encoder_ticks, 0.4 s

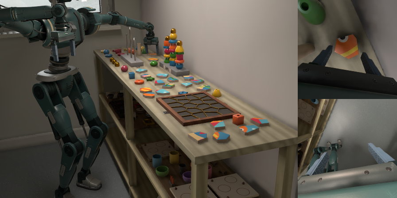R joints -9 109 21 113 -68 93 -152, 357 -394 260, 0 0 -100, 0 -100 0, 110. L joints 112 97 -132 52 -89 65 -129, 223 799 32, 0 21 -98, 100 5 1, 80. Torso joints 429. Base. Camera 1438 -1640 597, -43 84 -33, 89 45 -3
1950,3292,2283,3332,1275,3103,323,110,3321,3149,550,2643,1036,2785,580,80,429,0,0,2048

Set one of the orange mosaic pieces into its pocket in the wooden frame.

1948,3291,2282,3333,1273,3101,323,110,3249,3120,541,2620,1113,2743,567,80,431,0,0,2048
